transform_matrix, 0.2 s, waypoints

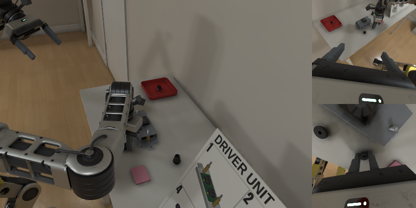R 413 -297 816, -1 0 -100, 38 -93 0, 24. L 370 65 1049, 27 -73 -63, -95 -31 -5, 110. Camera 35 -808 1450, 57 56 -59, 71 -70 2
right matrix: 0.926 0.378 -0.005 0.413 0.378 -0.926 0.000 -0.297 -0.005 -0.002 -1.000 0.816; gripper: 0.024
left matrix: 0.158 -0.951 0.267 0.370 -0.615 -0.306 -0.726 0.065 0.772 -0.050 -0.633 1.049; gripper: 0.110

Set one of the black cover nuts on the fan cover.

right matrix: 0.897 0.441 -0.005 0.413 0.441 -0.897 -0.001 -0.297 -0.005 -0.002 -1.000 0.823; gripper: 0.000
